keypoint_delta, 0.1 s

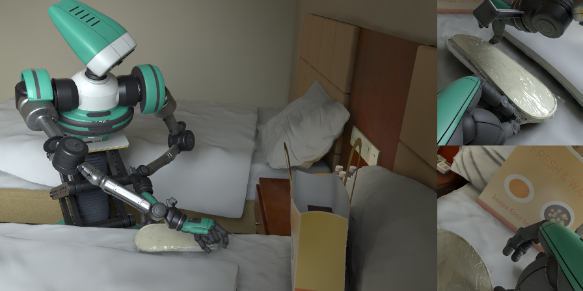R 34 786 1226, 50 87 -4, 86 -50 -6, 42, tips 15 17 124, 24 74 125, 6 74 125, -10 40 66, -22 39 59. L -212 798 1329, -24 70 -67, -94 0 34, 0, tips 15 -44 124, 25 -51 126, 6 -47 125, -10 -43 56, -22 -42 51. Camera 819, 2 34 94, 100 -5 0

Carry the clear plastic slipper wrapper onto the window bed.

R498479497496501503491509506t500501500i500500500m500500500r500500500l500500499 L500500500500500500500500500t505466481i494519491m497516489r500500500l501501501
